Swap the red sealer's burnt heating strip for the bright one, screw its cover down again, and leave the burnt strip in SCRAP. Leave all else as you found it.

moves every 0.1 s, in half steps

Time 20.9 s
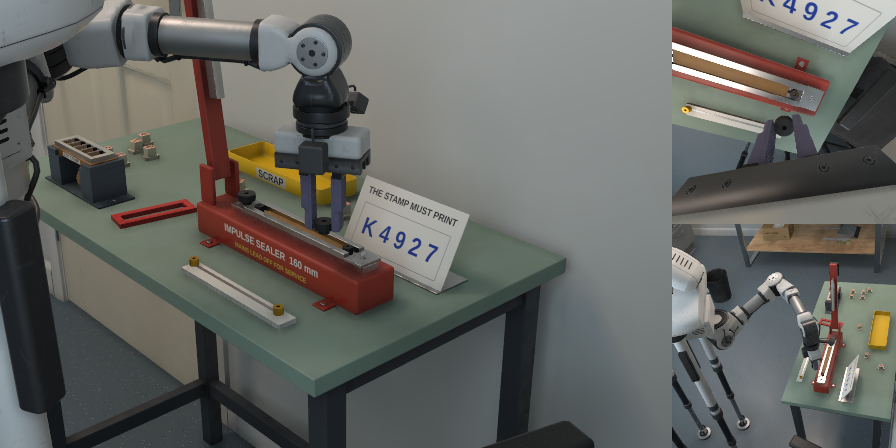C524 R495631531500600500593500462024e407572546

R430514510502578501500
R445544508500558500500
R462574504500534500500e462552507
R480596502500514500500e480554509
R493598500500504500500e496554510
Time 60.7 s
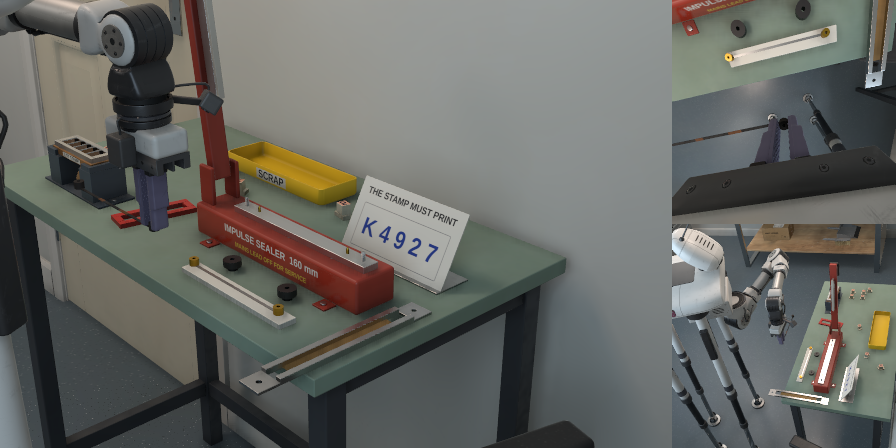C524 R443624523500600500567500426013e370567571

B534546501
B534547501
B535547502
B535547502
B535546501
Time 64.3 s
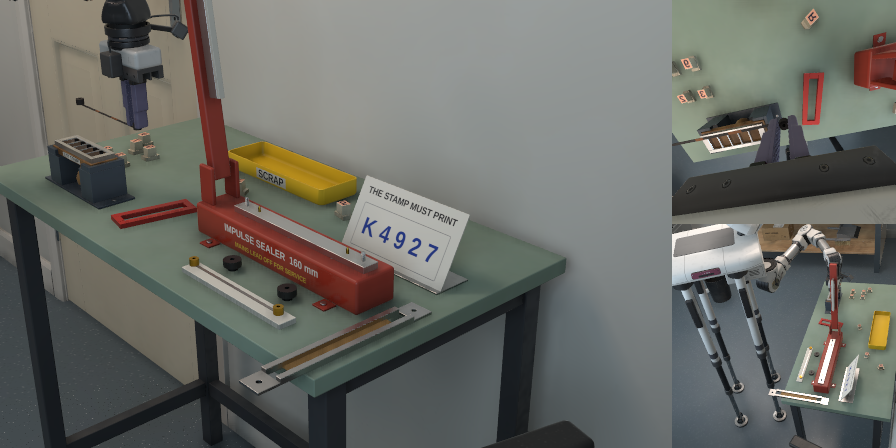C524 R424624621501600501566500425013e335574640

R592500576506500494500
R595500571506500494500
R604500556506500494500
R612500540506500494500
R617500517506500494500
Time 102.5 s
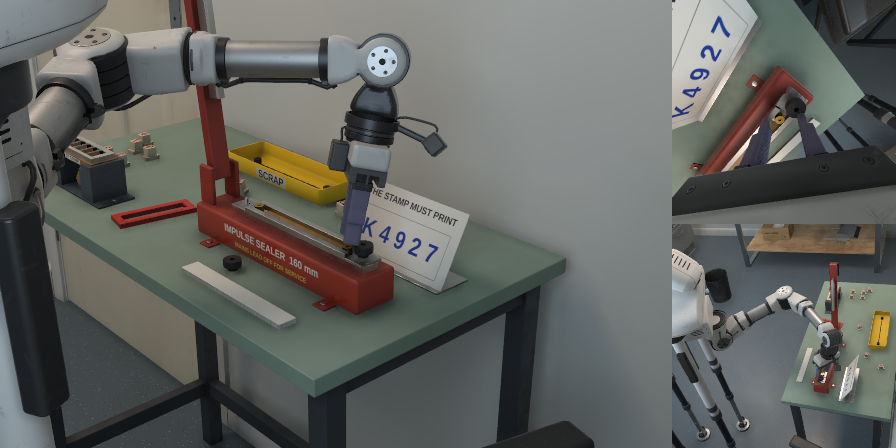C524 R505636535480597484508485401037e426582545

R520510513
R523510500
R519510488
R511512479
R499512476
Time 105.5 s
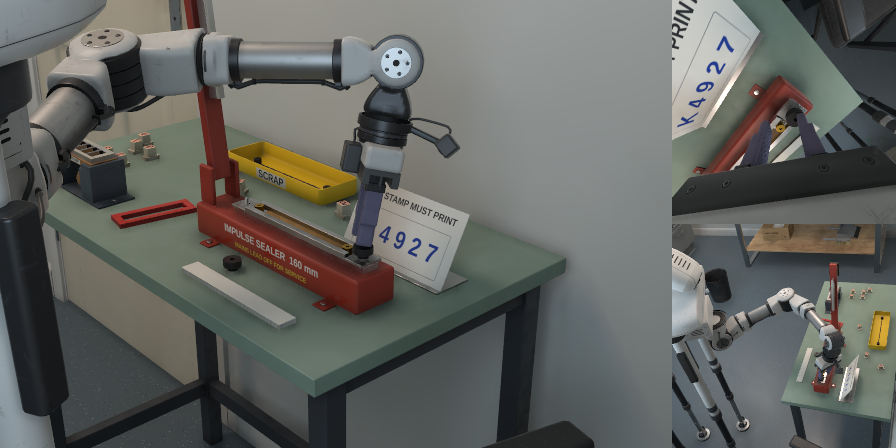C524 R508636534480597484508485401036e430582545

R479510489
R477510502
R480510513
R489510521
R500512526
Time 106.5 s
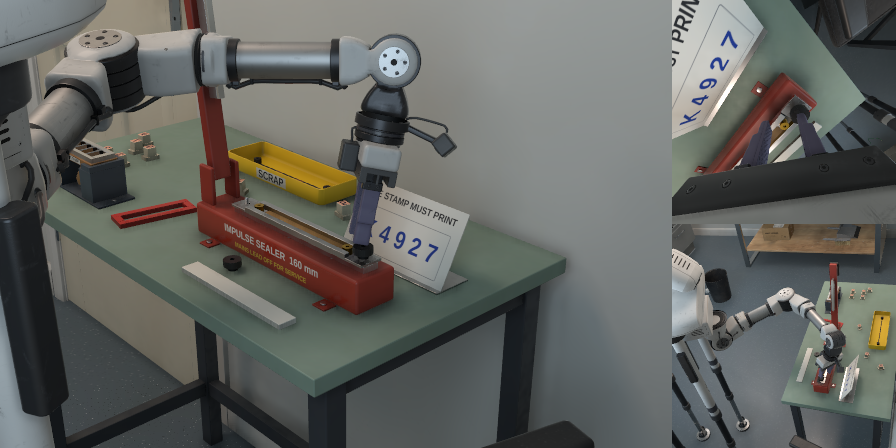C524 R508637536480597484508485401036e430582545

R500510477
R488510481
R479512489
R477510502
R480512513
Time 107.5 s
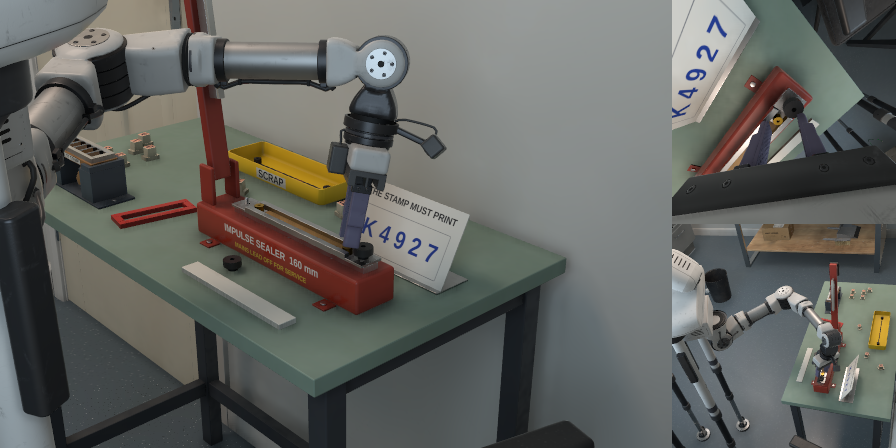C524 R504637534481597484508485401037e425582545

hold
hold
R501510510
R505510518
R514512518
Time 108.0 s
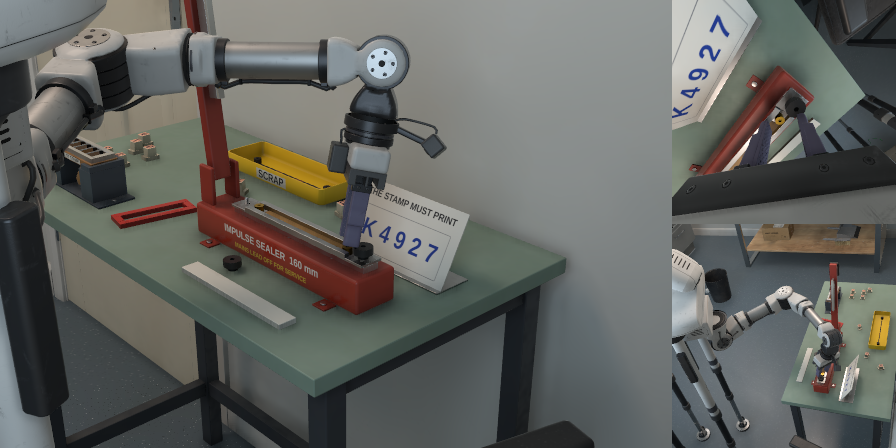C524 R504637535480597483508485401037e426582545

R520512513
R523512500
R520510491
R512512481
R502512478
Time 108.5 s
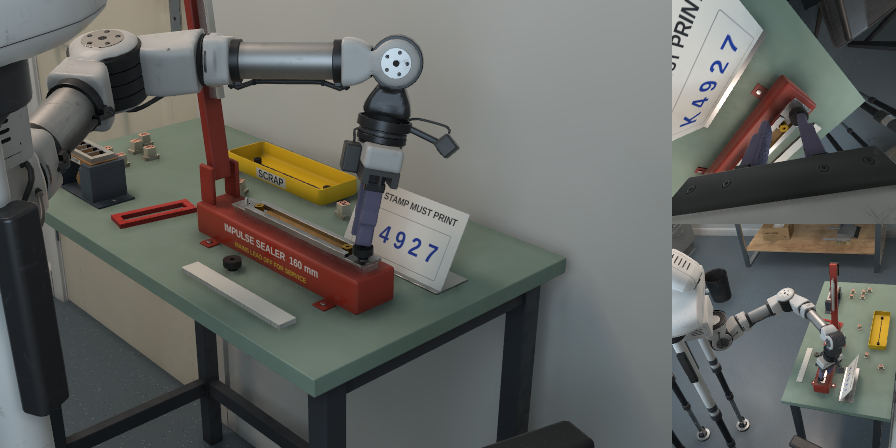C524 R508637535480597484508485401036e430582545

R491510480
R481510486
R476510497
R477512507
R484512518
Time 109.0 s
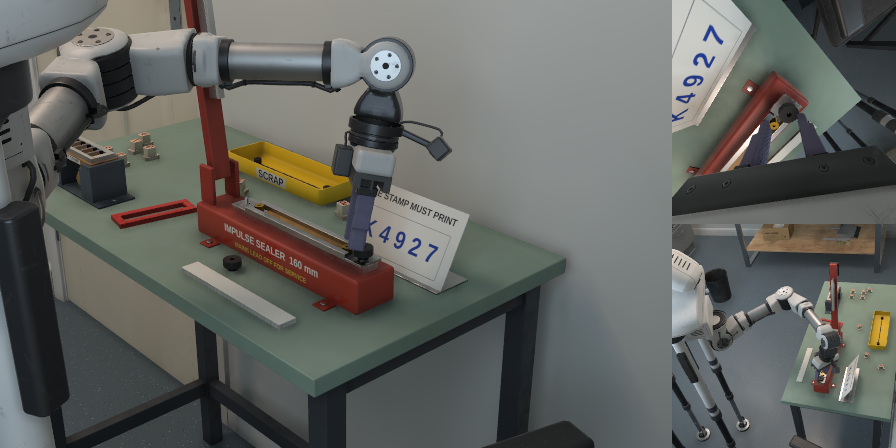C524 R505637532481597484508485401037e427582545

R494512525
R506512525
R515512521
R521512511
R523512500
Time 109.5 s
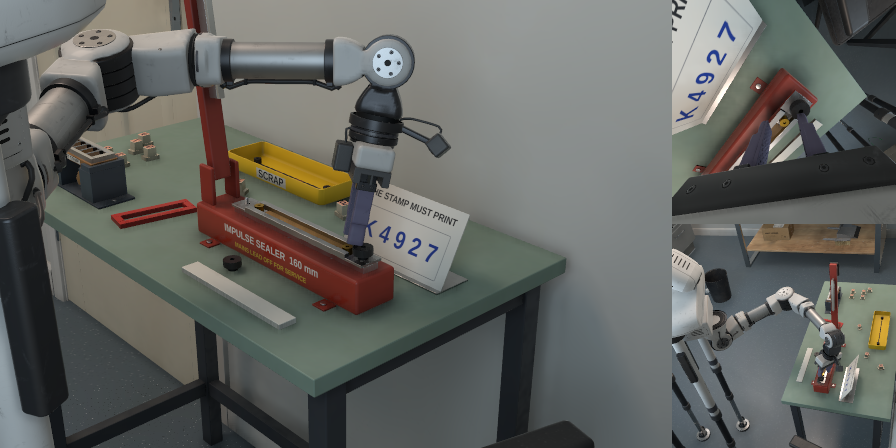C524 R506637536480596483508485402037e428582545

R519512488
R513512480
R502512475
R490512478
R487510483
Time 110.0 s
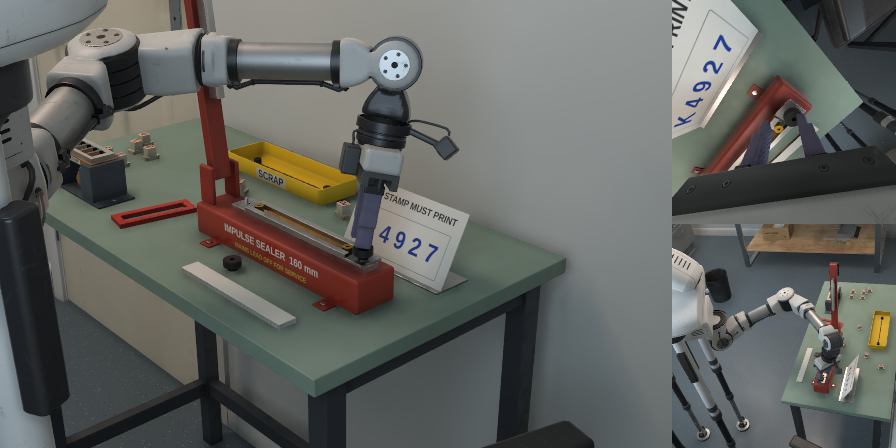C524 R508637533480597485508486401036e429582545

hold
hold
hold
R500498500500500500500
R499496497502500497500
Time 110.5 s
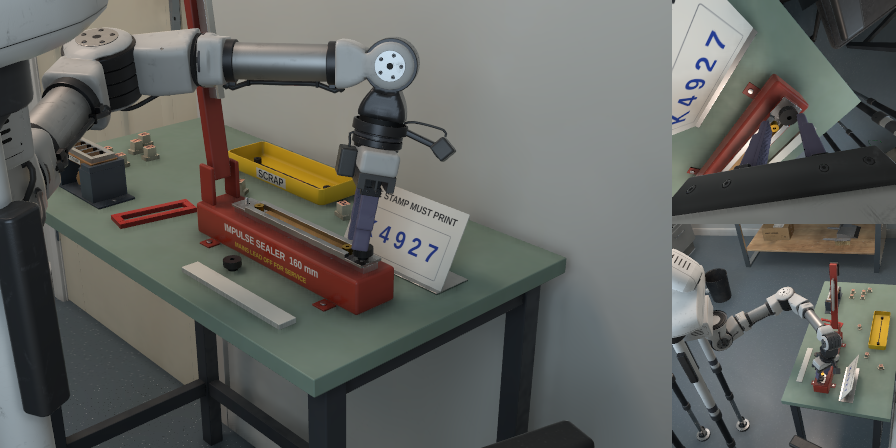C524 R507637532481597484509486401036e428582545

R507494493517502477500
R511496486529502461500
R510504488525502468500
R504516493
R503516499
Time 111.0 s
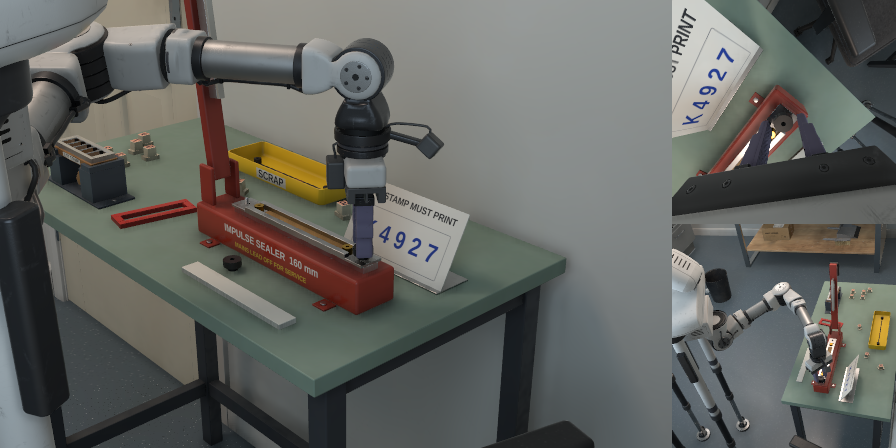C524 R509638530500600500506500400036e420580545

R500508500500500500500
R500500500
hold
hold
R500500500500500500480
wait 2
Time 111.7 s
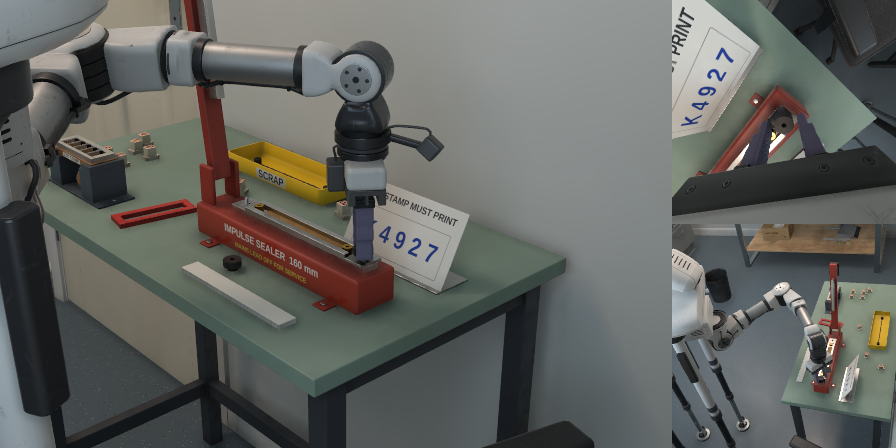C524 R509638530500600500506500400036e420580545

hold
hold
hold
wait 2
R500500500500510500500
R500500500500528500500
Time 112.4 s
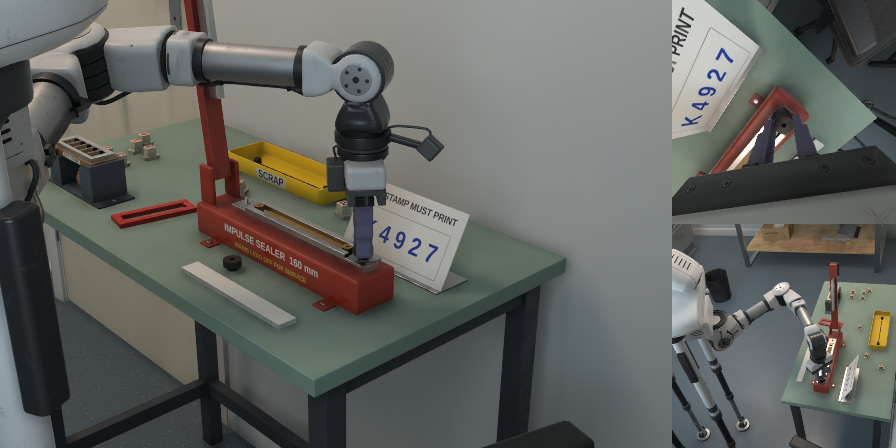C524 R509638530500600500505500400025e420580545

R500500500500544500500
R500500500501550498500
R500500500500494500500
hold
R500500500499480502490
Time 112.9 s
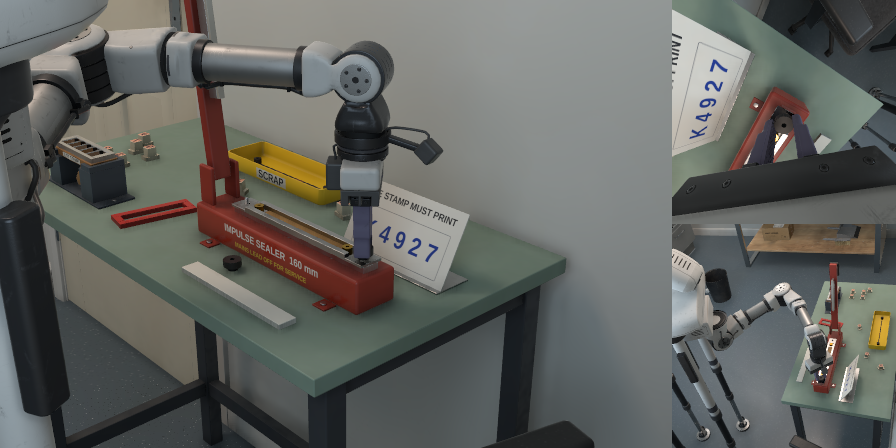C524 R509638530500600500492500400024e420580546

hold
hold
R500500500500518500500
R500500500500532500500
R500500500500528500500
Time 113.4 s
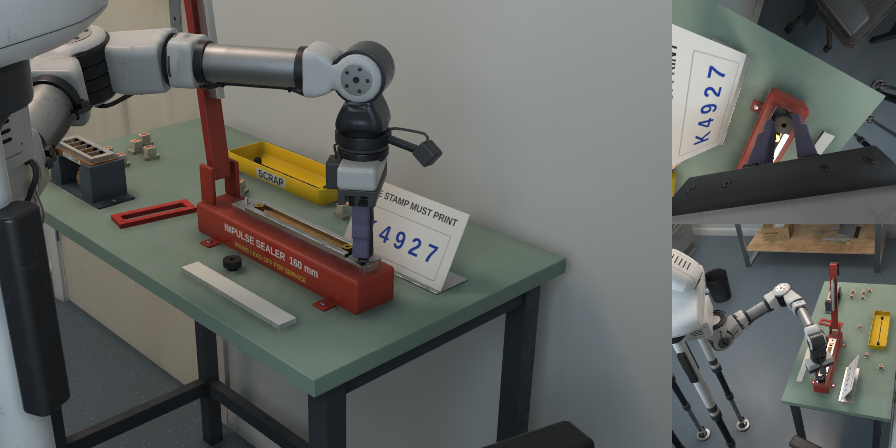C524 R509638530499600500479500402024e420581546

hold
hold
hold
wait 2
R500500500500512500500
R500500500500522500500
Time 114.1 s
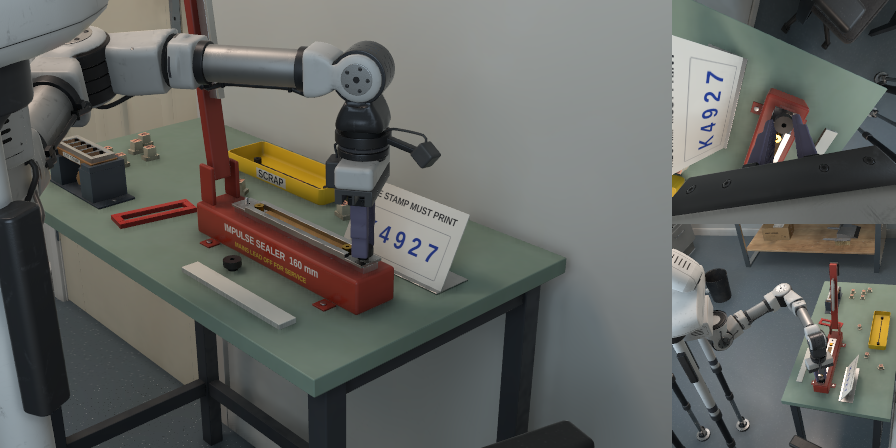C524 R509638530499600500473500404024e420581546

R500500500500520500500
hold
hold
R500500500500502500512
hold
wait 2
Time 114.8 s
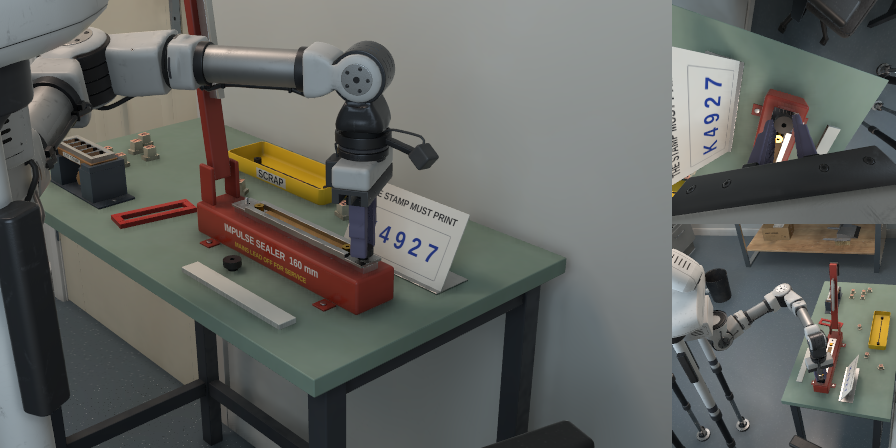C524 R509638530499600500468500405024e420582546

hold
hold
hold
hold
R499476502
R492454505500498500503
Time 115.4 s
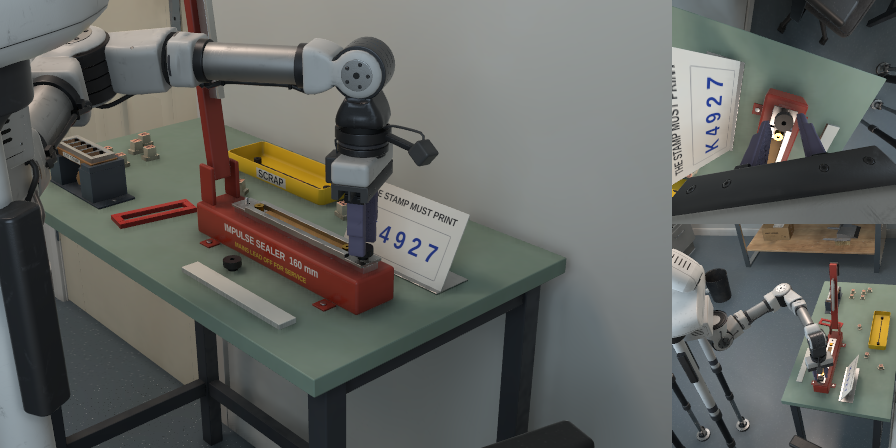C524 R509635530499600500467500406036e420581546

R467454519500488500500
R436474535500478500500
R415490548500470500500
R412496551500468500503
R412500551500468500500
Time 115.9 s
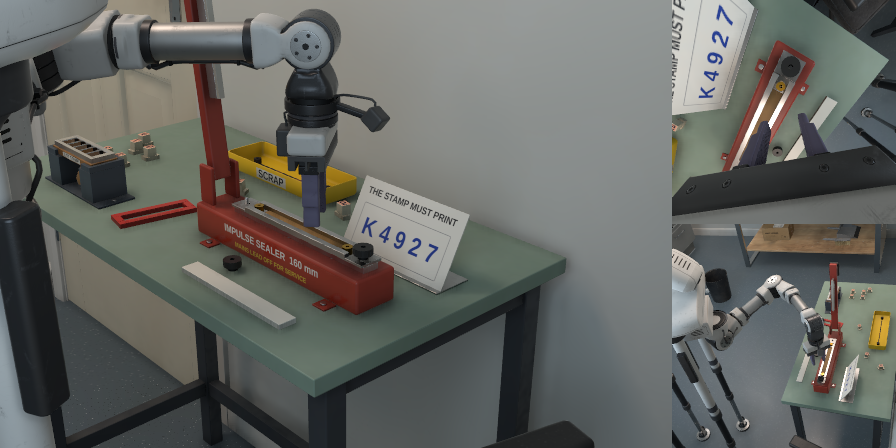C524 R493630538500600500485500401039e404577545

R410500552500468500500
R409500551500468500500
R409502551500468500500
R414516550499470502500
R425534545499472502500
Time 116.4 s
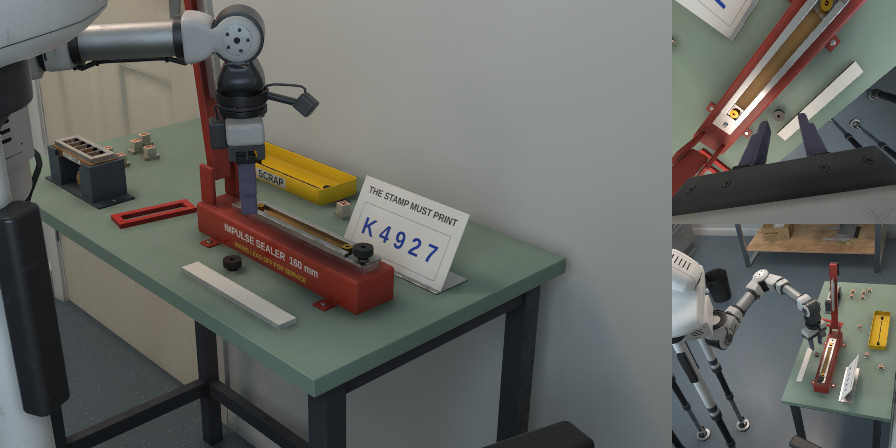C524 R469632552500600500515500401039e381578540

R451564529500482500500
R478580512e478546501
R493560503
R500526500
hold
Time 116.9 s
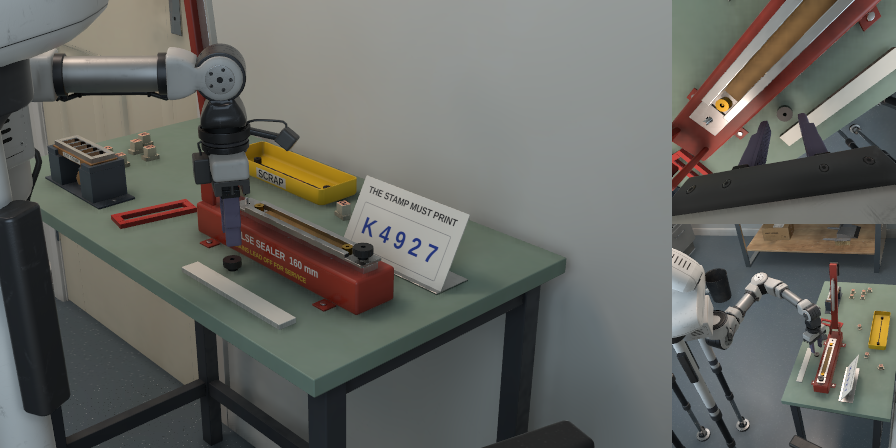C524 R464645555500600500521500402039e375585539

hold
hold
R498524499
R498546499
R498554499499500502500
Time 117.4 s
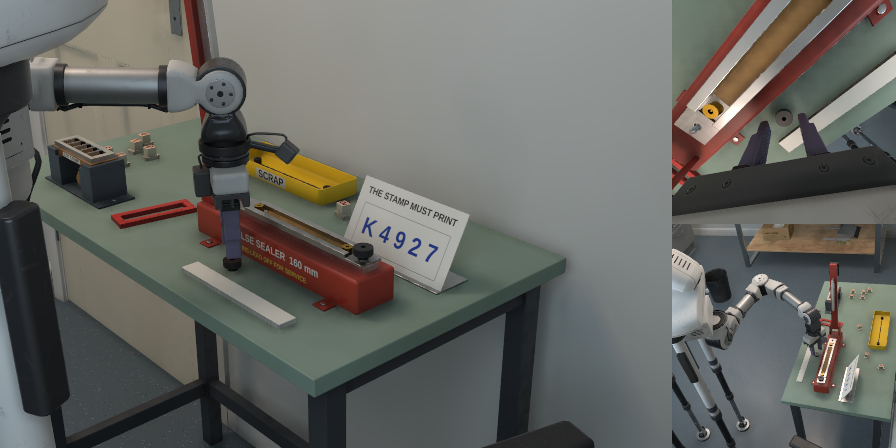C524 R464651554500600500521500402039e375588539

R500542500
R500524500
hold
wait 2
R499500502500500500482
hold
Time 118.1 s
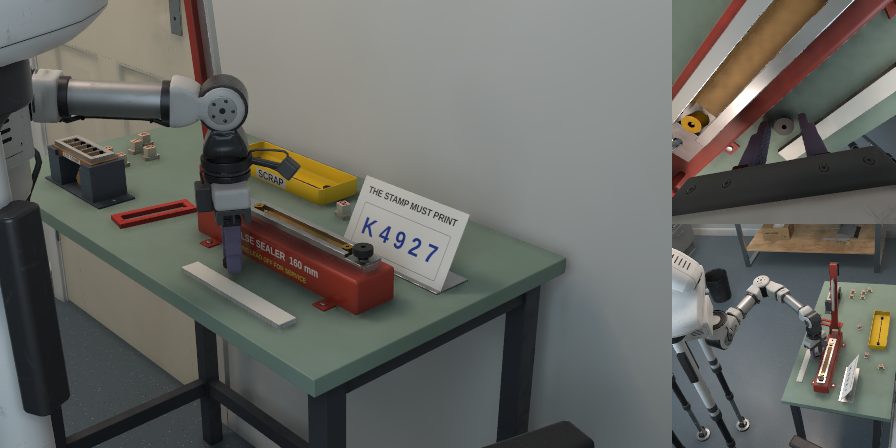C524 R464655554500600499521499402039e375590539

R500500500
hold
hold
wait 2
R500500500502500501496
hold
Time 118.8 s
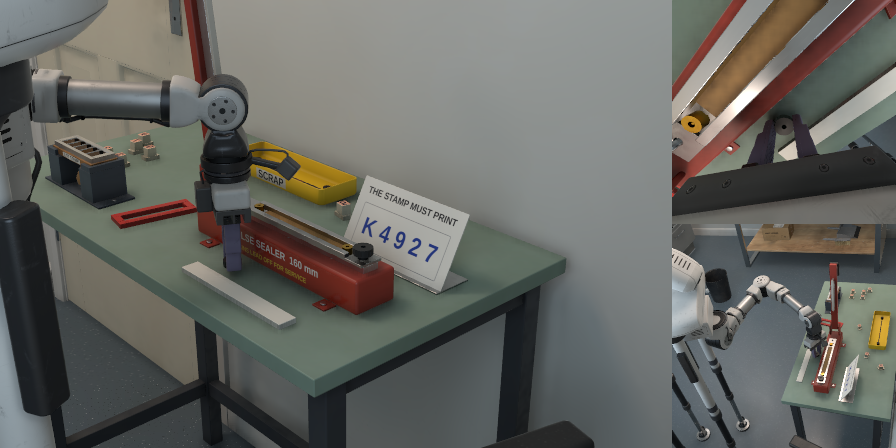C524 R464655554500600499521499402025e375590539

hold
hold
R500456500
R500412500
R500386500
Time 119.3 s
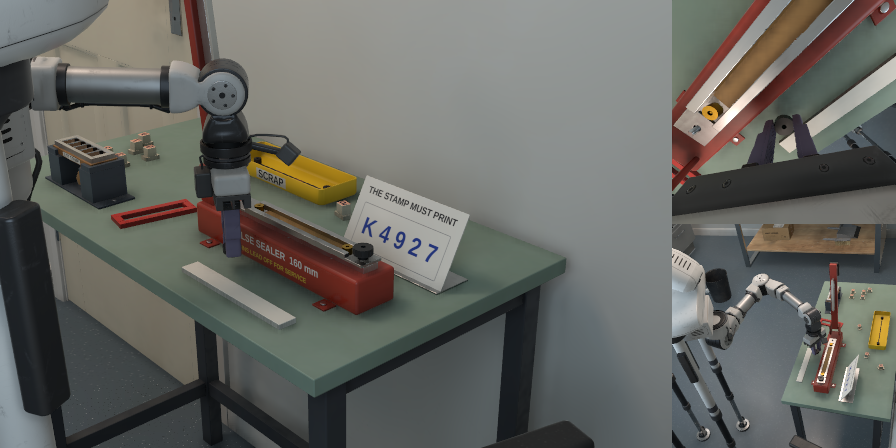C524 R464650555499600500521500402025e375585539

R504394505498504499500
R523418531500520500500
R541448559500536500500
R544480577500544500500
R530498580501540498500
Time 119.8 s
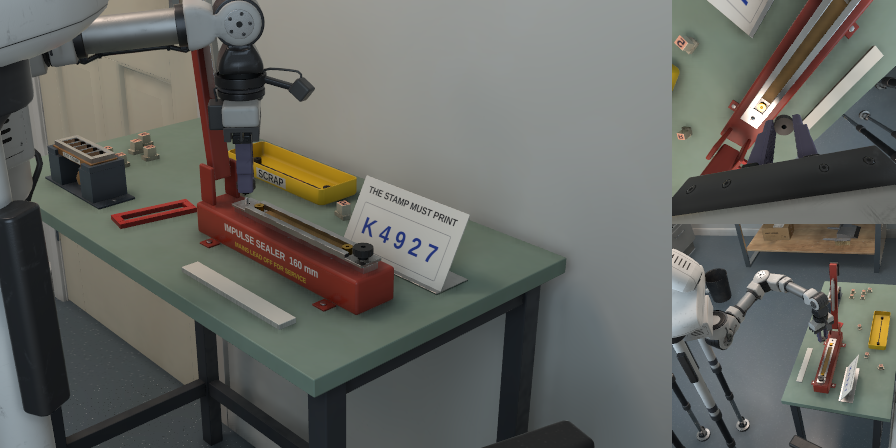C524 R470629564500600499500499400025e383579541

R501502574503526499500
R477500559503510499500
R476500535
R487502513
hold
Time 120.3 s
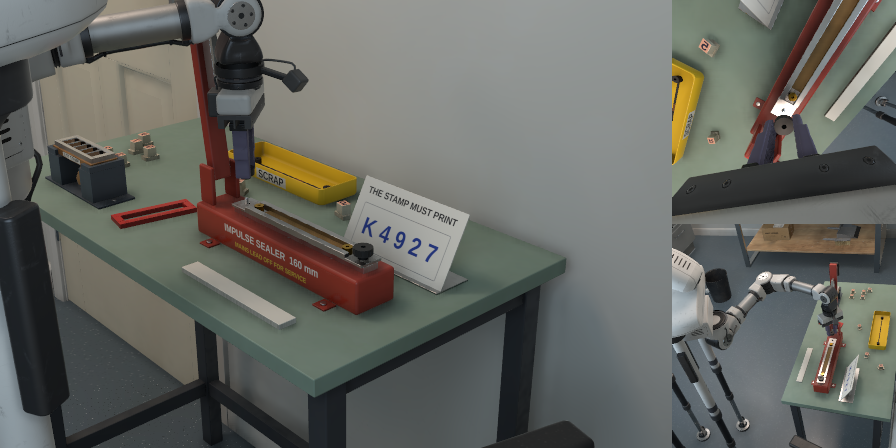C524 R467629576500600500489500401025e385581542

hold
hold
R500516500
R501532503
R501536503
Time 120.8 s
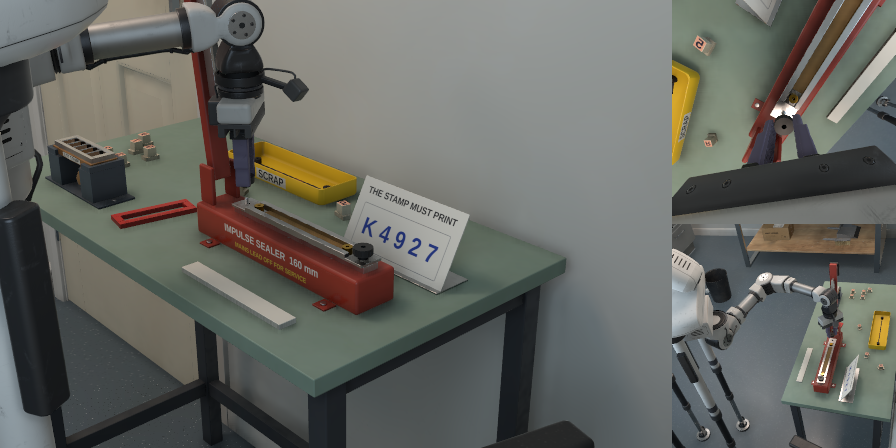C524 R467633577500600500489500401025e385582542

R500526500
R500514500
hold
hold
hold
R500502500500500500505
